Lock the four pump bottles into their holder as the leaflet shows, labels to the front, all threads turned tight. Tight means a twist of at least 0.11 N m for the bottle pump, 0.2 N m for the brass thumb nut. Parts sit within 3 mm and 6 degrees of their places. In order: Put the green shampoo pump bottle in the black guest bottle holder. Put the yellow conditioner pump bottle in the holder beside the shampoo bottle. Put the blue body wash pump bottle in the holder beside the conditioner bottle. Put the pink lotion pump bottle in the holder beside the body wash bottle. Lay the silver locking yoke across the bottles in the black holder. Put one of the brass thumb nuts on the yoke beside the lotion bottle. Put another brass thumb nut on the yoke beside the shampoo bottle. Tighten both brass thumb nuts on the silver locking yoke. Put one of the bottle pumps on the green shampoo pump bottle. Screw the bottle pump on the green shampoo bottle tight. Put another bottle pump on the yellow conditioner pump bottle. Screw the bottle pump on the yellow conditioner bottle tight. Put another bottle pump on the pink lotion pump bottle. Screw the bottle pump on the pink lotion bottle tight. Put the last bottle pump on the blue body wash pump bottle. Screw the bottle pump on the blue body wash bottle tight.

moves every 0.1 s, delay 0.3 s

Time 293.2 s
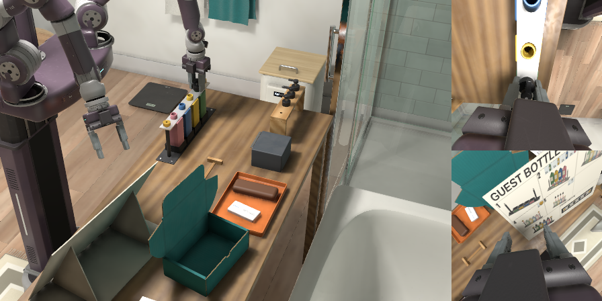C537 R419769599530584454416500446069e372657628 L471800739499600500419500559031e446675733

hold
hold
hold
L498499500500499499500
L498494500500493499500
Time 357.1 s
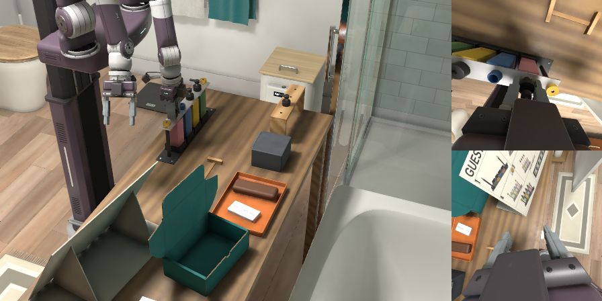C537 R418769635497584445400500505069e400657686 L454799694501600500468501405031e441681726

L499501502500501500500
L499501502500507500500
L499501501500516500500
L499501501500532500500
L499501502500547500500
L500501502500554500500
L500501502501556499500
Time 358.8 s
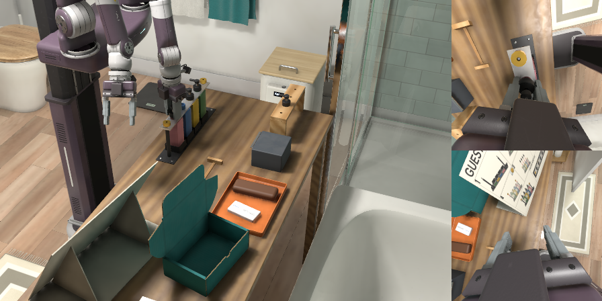C537 R418769635497584445400500505069e400657686 L453800694500600500436500577031e441681726

L500501501500556499500
L500501501500556499500
L500501501500556499500
L500501501500552499500
L500501501500534499500
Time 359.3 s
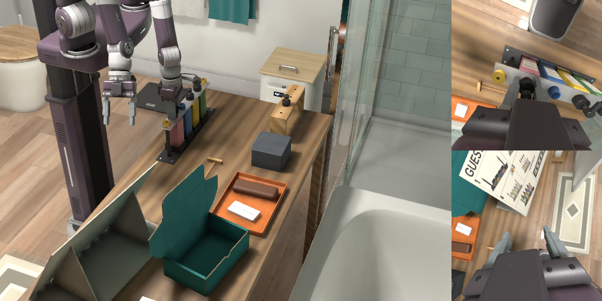C537 R418769635497584445400500505069e400657686 L453800694500600500532500595031e441682726

L500501501500514499519
hold
L500500501
hold
L500498502500499500500
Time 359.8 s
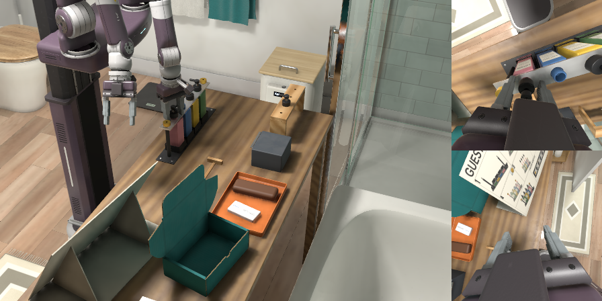C537 R418769635497584445400500505069e400657686 L453800694500600500580499561050e441682726

L500493502500492500500
L499488501499483500520
L499490501499466500500
L499496501499451500500
L502497497499443500500
L503498497499441501500
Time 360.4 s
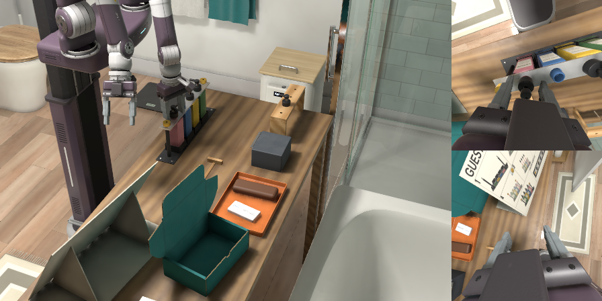C537 R418769635497584445400500505069e400657686 L453798694501600500572499569068e440680727

L501500500499441501500
L500499501499442500500
L499499502500442500500
L499499502500442501500
L499500502499441501500
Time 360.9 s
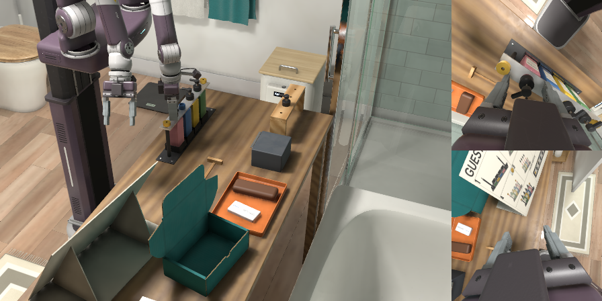C537 R418769635497584445400500505069e400657686 L454797694500600500484500599070e440679727

L500499501499442500500
L499499501500442500500
L499499501500442501500
L499499502499442501500
L500499502499442500490
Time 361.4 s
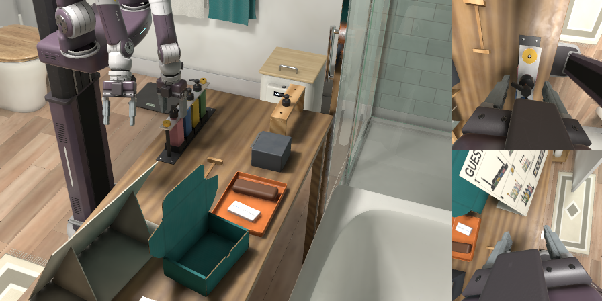C537 R418769635497584445400500505069e400657686 L454797694501600500406501535070e440680727

L500499501499443500500
L499499501499446501486
L499499501499465501500
L500500501500486500500
L500505501
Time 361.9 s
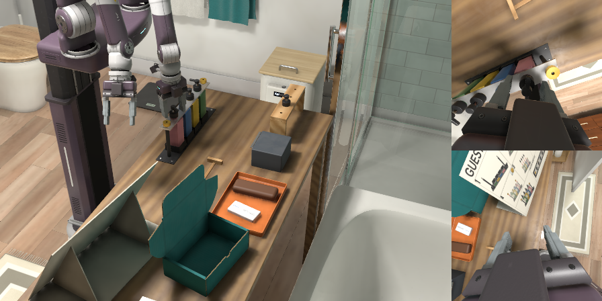C537 R418769635497584445400500505069e400657686 L454797694501600500423501436060e440680727

L499509502
L499507502
hold
hold
hold
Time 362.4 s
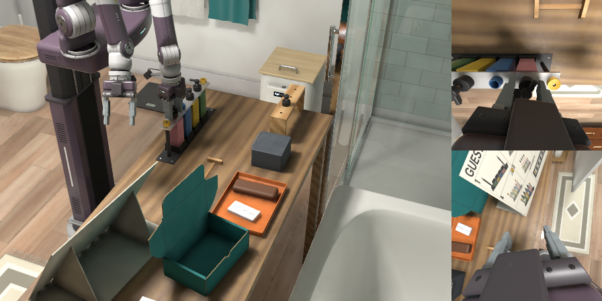C537 R418769635497584445400500505069e400657686 L454799694501600500446501416046e440681727

L500499500
L500499500499500500471
L500499500
hold
hold
L500499501500504500500
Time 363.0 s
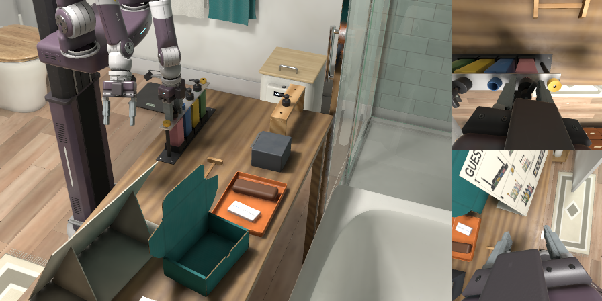C537 R418769635497584445400500505069e400657686 L454800694501600500446500416031e440682726

L500499501500524499500
L499499501501546499500
L499500501501558499500
L500500502501561499500
L500500502501561499500
L500500502501560498500
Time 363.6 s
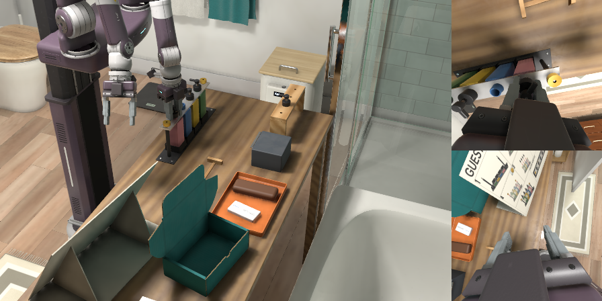C537 R418769635497584445400500505069e400657686 L454800694501600500422500438030e440682727

L500500502501561498500
L500499501500561498500
L500499501500561499500
L501499501500561499500
L501499501500561499500
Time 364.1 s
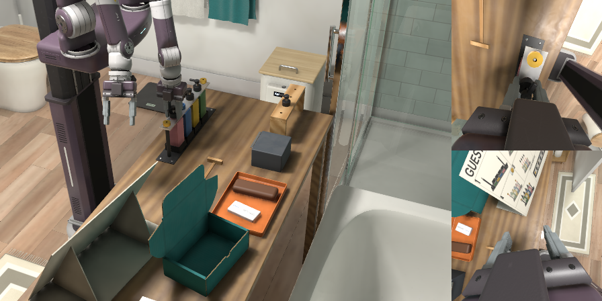C537 R418769635497584445400500505069e400657686 L453800694500600500409500541030e440682727

L500499501500560498500
L500500501500560498500
L500500501500561499500
L500500501500560499500
L500500501500557499500
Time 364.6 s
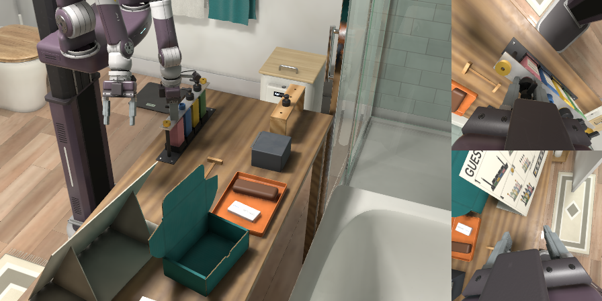C537 R418769635497584445400500505069e400657686 L454800694500600500494500600030e440683727

L500499501500536499500
L500499501500514500520
hold
hold
hold
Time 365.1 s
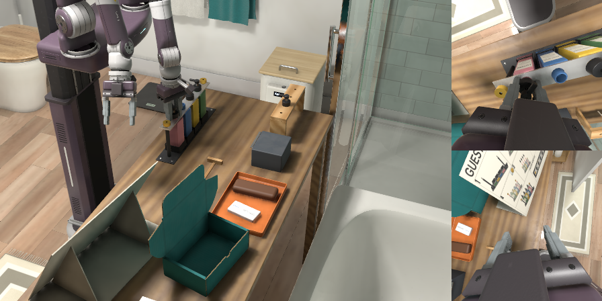C537 R418769635497584445400500505069e400657686 L454800694501600500578500562030e440683727

L499498502500498500500
L499493501500492500500
L500489501500483500520
L500491501499465500500
L500495500499450500500
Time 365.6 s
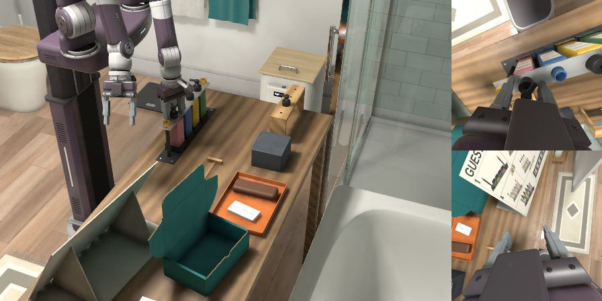C537 R418769635497584445400500505069e400657686 L454800694500600500578500562050e440682727

L502495495498441500500
L502498496499439500500
L501500500500439501500
L500500501499440501500
L499499502499440500500
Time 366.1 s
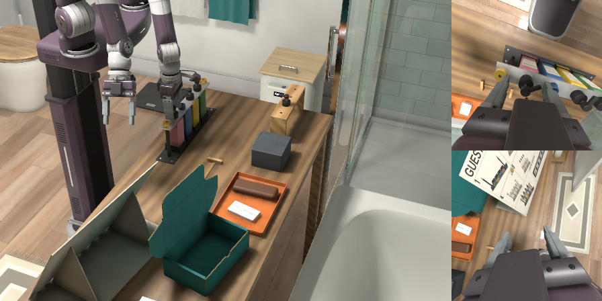C537 R418769636497584445400500505069e400657686 L453797694501600500513500599070e440680728

L499499503499440500500
L499499502499440501500
L500499501499440501500
L500499500500440501500
L500499501500440501500
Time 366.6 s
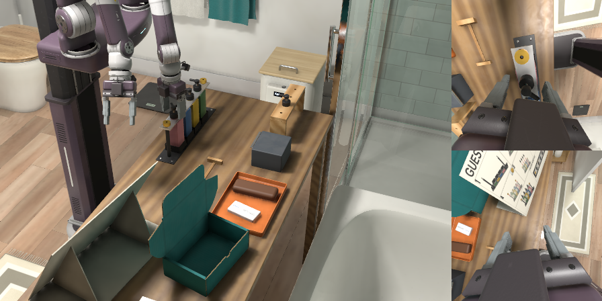C537 R418769636497584445400500505069e400657686 L454797694501600500419501558070e440680728

L499499501499440501500
L499499501499440500500
L499499502499440500500
L499499502499441501500
L500499501499441501500
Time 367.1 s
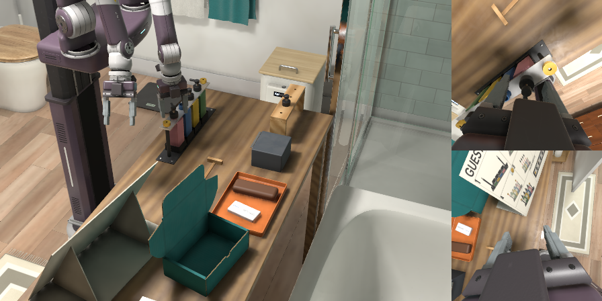C537 R418769635497584445400500505069e400657686 L454797694501600500411500455070e440680728

L500499501499441501500
L499499501499440501500
L499499501499440500500
L499499501500440500500
L499499502499440501500
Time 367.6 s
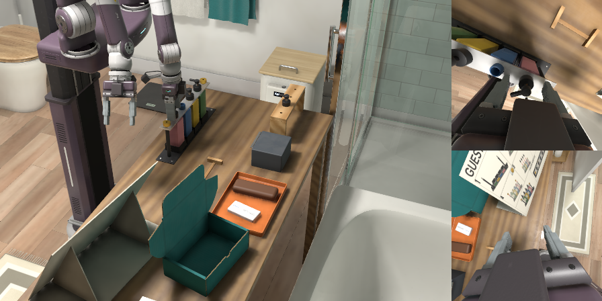C537 R418769635497584445400500505069e400657686 L454797694501600500486500401070e440680728

L500500502499440501500
L500499501499440500490
L500499501499440500500
L499499501499445500478
L499499501499464500500
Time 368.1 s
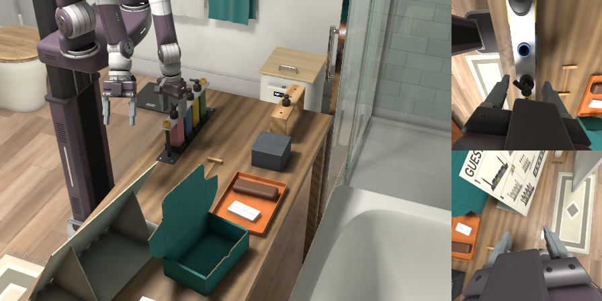C537 R418769635497584445400500505069e400657686 L454797694500600500587500451070e440680728

L499500501500486500500
L500505501
L500510501
L500508502
hold
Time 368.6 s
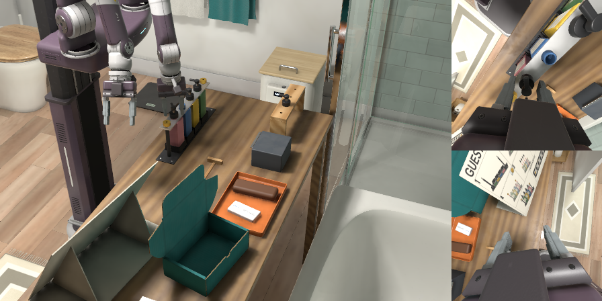C537 R418769635497584445400500505069e400657686 L454797694501600500599499513046e439681728

hold
L499499501
L499499501499500500497
L499500502
L498499503500500500472
hold
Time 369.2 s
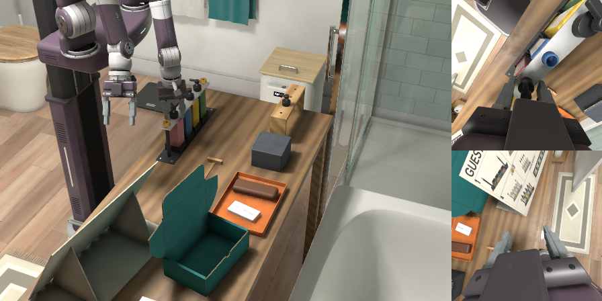C537 R418769635497584445400500505069e400657686 L454800694501600500599499513046e440683727

L499499502
hold
L500499502500504500500
L500499502500524500500
L499499502501546500500
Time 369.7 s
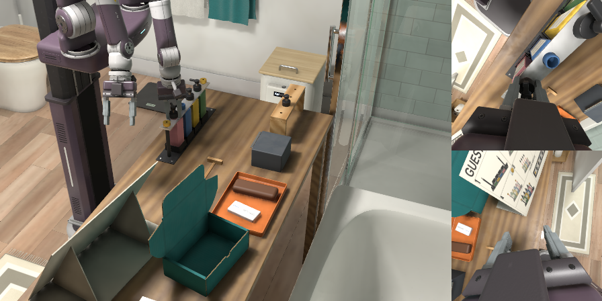C537 R418769635497584445400500505069e400657686 L453800694501600500599499513030e440683728

L499499501501558499500
L499499501501561499500
L500499502500560499500
L500499502500560499500
L500499502501560499500
